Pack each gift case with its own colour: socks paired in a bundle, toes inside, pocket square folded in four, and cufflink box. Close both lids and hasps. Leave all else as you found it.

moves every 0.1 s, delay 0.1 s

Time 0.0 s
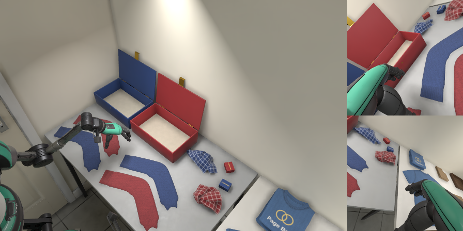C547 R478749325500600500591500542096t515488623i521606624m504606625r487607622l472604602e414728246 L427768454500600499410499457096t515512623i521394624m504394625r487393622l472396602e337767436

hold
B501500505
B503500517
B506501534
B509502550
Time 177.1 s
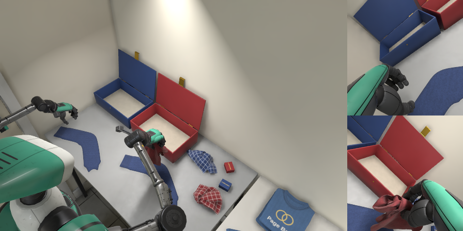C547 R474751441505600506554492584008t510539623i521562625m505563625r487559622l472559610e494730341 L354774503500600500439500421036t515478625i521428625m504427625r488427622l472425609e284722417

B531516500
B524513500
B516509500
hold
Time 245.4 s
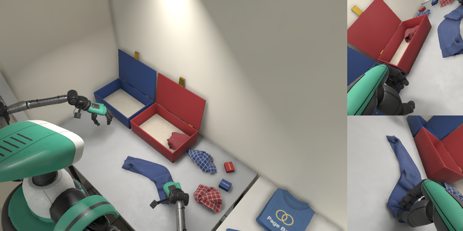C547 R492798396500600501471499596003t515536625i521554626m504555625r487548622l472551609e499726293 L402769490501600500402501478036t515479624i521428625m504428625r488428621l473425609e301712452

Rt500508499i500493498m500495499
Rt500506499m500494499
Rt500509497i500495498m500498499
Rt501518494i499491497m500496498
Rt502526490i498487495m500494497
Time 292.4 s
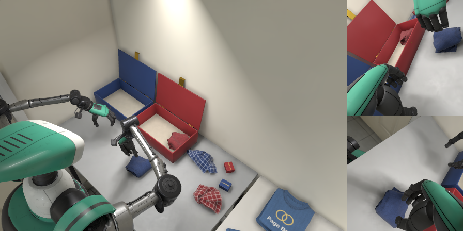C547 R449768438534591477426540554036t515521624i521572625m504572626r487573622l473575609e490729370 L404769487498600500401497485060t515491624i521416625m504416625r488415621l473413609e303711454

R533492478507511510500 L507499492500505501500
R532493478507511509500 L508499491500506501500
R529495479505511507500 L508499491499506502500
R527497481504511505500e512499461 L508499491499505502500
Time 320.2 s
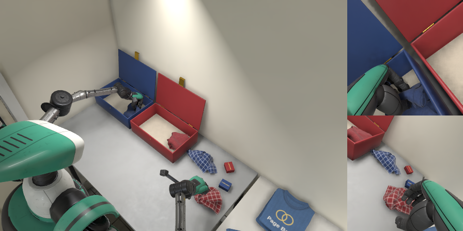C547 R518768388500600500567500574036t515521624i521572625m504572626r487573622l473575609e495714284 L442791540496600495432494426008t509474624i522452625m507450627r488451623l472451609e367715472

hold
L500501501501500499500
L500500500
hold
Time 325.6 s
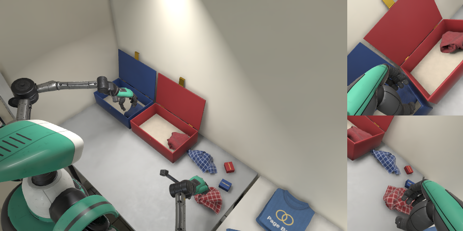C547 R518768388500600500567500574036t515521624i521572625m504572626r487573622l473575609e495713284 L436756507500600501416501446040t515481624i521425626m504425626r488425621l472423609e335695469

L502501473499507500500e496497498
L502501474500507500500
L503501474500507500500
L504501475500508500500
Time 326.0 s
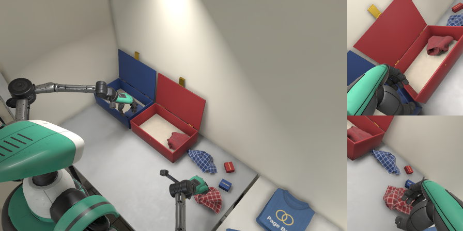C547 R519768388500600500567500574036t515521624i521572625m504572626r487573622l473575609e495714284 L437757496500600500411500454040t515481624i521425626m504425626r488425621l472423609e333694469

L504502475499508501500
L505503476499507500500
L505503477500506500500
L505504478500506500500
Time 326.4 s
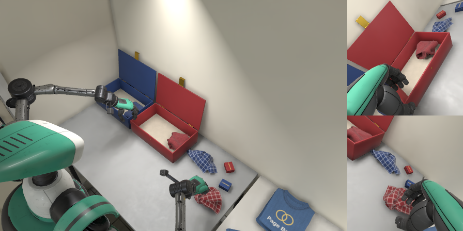C547 R519768388500600500567500574036t515521624i521572625m504572626r487573622l473575609e495714284 L439758486500600500407500464040t515481624i521425626m504425626r488425621l472423609e333694468

L505504479500506500500
L505504481500506500500e503496500
L505504483500506500500
L504504484500505500500
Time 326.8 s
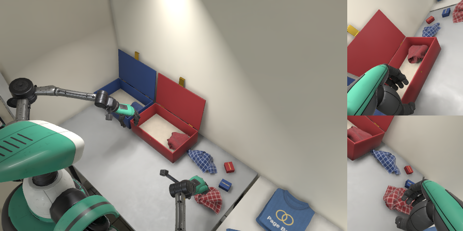C547 R518768388500600500567500574036t515521624i521572625m504572626r487573622l473575609e495714284 L441759478500600500404500472040t515481624i521425626m504425626r488425621l472423609e334694469

L504503485499505500500
L503504487500504500500
L503503490500503500500
L502502494
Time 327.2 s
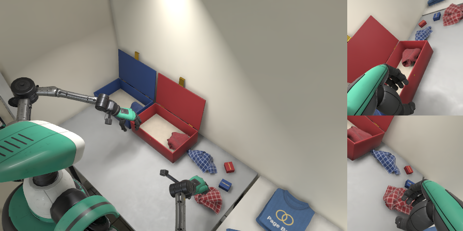C547 R518768388500600500567500574036t515521624i521572625m504572626r487573622l473575609e495714284 L442761472500600500403500478040t515481624i521425626m504425626r488425621l472423609e336694469

hold
hold
hold
B496499500
B485498500
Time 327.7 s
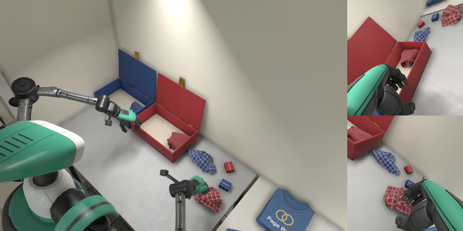C547 R518768388500600500567500574036t515521624i521572625m504572626r487573622l473575609e495714284 L443761471500600500402500478040t515481624i521425626m504425626r488425621l472423609e336694469

B469496500
B454494500
B445492500
B444491500
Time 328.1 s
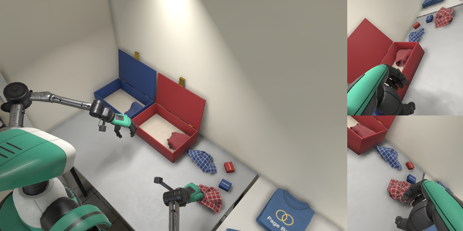C547 R511768377500600500567501574036t515521624i521572625m504572626r487573622l473575609e489714275 L435762461500600500402499478040t515481624i521425626m504425626r488425621l472423609e330694460

B449492500
B460494500
B475497500
hold
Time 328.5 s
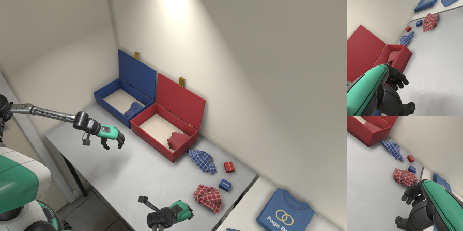C547 R500767360500600500567500574036t515521624i521572625m504572626r487573622l473575609e477714258 L424761443500600501402500478040t515481624i521425626m504425626r488425621l472423609e319694443

hold
hold
hold
hold
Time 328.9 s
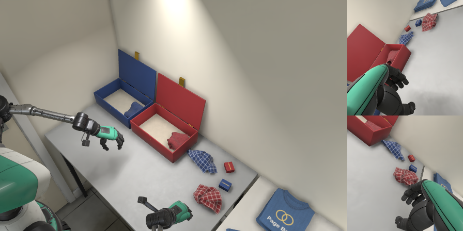C547 R500768360500600500567500574036t515521624i521572625m504572626r487573622l473575609e476714256 L424762444500600500402500478040t515481624i521425626m504425626r488425621l472423609e317694441

hold
hold
hold
hold
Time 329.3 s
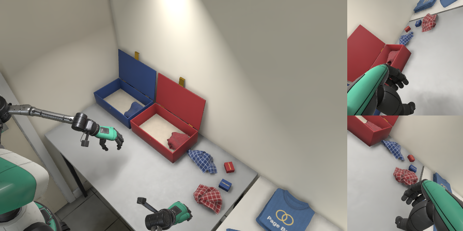C547 R499768359500600500567500574036t515521624i521572625m504572626r487573622l473575609e476714256 L424761443500600500402500478040t515481624i521425626m504425626r488425621l472423609e317694441

hold
R501500498502500498500t500502500i500499500m500497500r500497499l500498500
R503501497504499497500t500505500i500496500m500494500r500494499l500495500
R504503497506499495500
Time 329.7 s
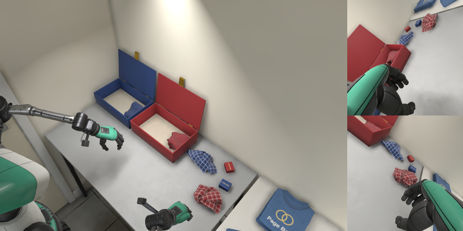C547 R500768359501600502567498574033t515523624i521572625m504571626r487571622l473574609e476714256 L424761443500600500402500478040t515481624i521425626m504425626r488425621l472423609e317694441

R505503497507498494500t500504500i500496500r500497500l500496500
R506504497508498493500i500499500m500498499
R508505497509498493500t500508498i500496499m500497499
R509506497510498492500t500501500i499500500m499500500
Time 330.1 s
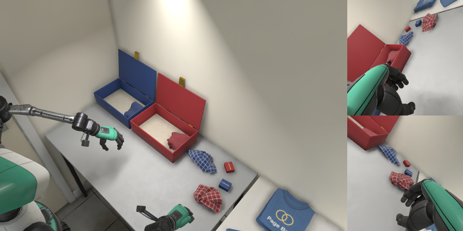C547 R503769358510599511565485575024t515527624i521568625m504566625r487567621l473569609e473709252 L424761443500600500402500478040t515481624i521425626m504425626r488425621l472423609e317694441

R510507497510498492500t500499500i500499500m500501500
R512508499511498492500i500500501
R513509500511498492500m500501500
R514510501511498491500
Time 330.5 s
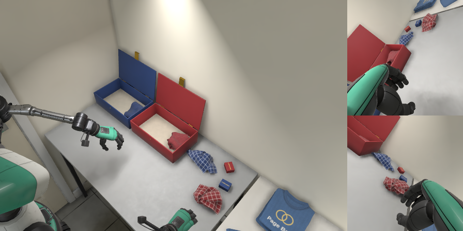C547 R507772358520595526560467573023t515528624i521567625m504566625r487567621l473569609e470706249 L424761443500600500402500478040t515481624i521425626m504425626r488425621l472423609e317694441

R515511502510498491500
R516511503510498492500
R517511504510499492500
R517512504510499492500
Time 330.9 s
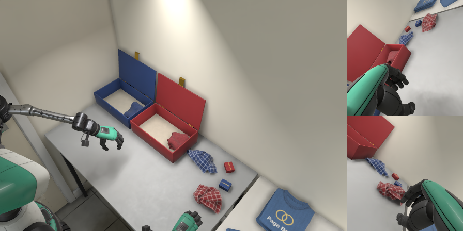C547 R514776360529587539553451569023t515528624i521566626m504566625r487567621l473569609e471709249 L424761443500600500402500478040t515481624i521425626m504425626r488425621l472423609e317694441

R517513505510499492500
R517513507509498493500
R518513509509498494500
R519513510508499494500
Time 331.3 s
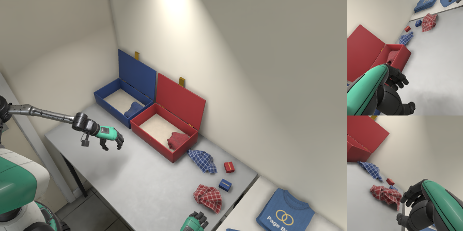C547 R521781362537578550546438563023t515528624i521566626m504566625r487567621l473569609e473714252 L424761443500600500402500478040t515481624i521425626m504425626r488425621l472423609e317694441

R519513511508499495500
R518513512507499495500
R518513512506499496500
R517511511505499496500
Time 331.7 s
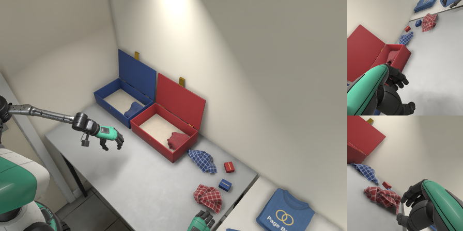C547 R529787367541570559540429557023t515528624i521566626m504566625r487567621l473569609e477722258 L424761443500600500402500478040t515481624i521425626m504425626r488425621l472423609e317694441

R515510510504500497500
R513509508503500497500
R510507507503500498500
R506504504
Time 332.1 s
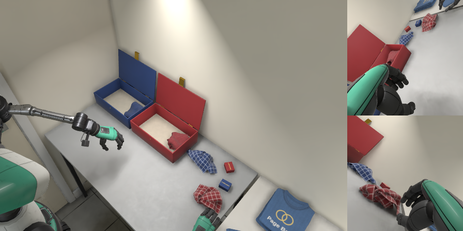C547 R535791371543565562537424554023t515528624i521566626m504566625r487567621l473569609e479729265 L424761443500600500402500478040t515481624i521425626m504425626r488425621l472423609e317694441

hold
hold
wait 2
R500500500
R501501501
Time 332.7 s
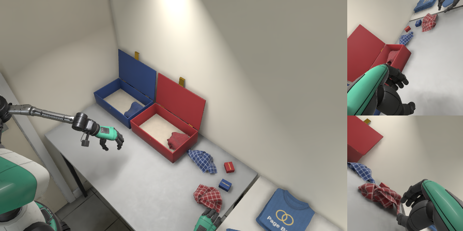C547 R536791372544564563537423553023t515528624i521566626m504566625r487567621l473569609e479731266 L424761443500600500402500478040t515481624i521425626m504425626r488425621l472423609e317694441

R502502502
R503502503
R503502503
R504503504
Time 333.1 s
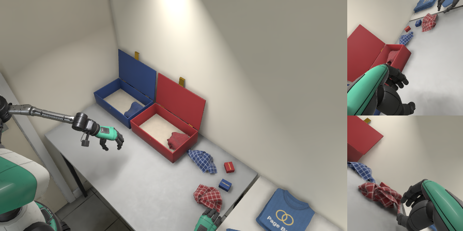C547 R537792373544564563537423553023t515528624i521566626m504566625r487567621l473569609e479732267 L424761443500600500402500478040t515481624i521425626m504425626r488425621l472423609e317694441

R503503504
R503503504
R503502504
R504502504
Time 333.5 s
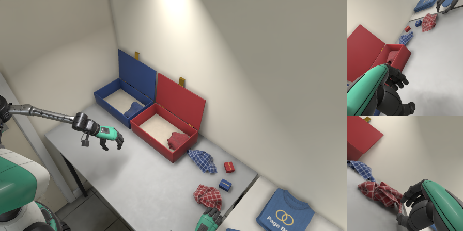C547 R538794374544564563537423553023t515528624i521566626m504566625r487567621l473569609e480733269 L424761443500600500402500478040t515481624i521425626m504425626r488425621l472423609e317694441

R504502504
R504502504
R504501504
R504501504
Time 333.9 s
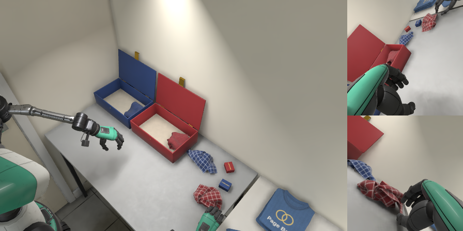C547 R540795376544564563537423553023t515528624i521566626m504566625r487567621l473569609e480735271 L424761443500600500402500478040t515481624i521425626m504425626r488425621l472423609e317694441

R503501505
R504500505e503499507
R504500504e503499506
R504499504
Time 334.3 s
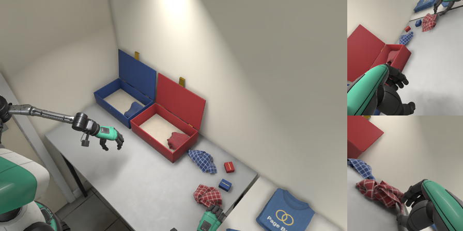C547 R542795378543564563537423553023t515528624i521566626m504566625r487567621l473569609e481735273 L424761443500600500402500478040t515481624i521425626m504425626r488425621l472423609e317694441

R503501505
R504499505
R503500505
R504499505
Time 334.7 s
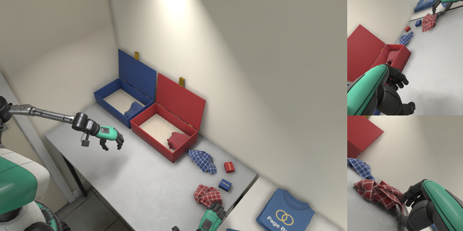C547 R543795380544564563537423553023t515528624i521566626m504566625r487567621l473569609e481736275 L424761443500600500402500478040t515481624i521425626m504425626r488425621l472423609e317694441

R503500505
R503499504
R502500502
hold
